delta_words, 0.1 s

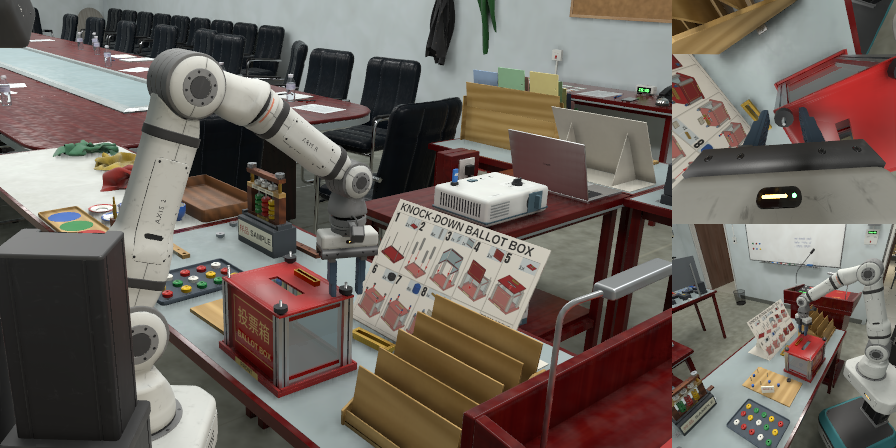R 30 575 1294, 0 100 0, -96 0 -27, 42. Base. Camera 755, 1 32 95, 100 -2 0

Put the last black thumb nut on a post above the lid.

R up 14 tipaway 0 B500500500
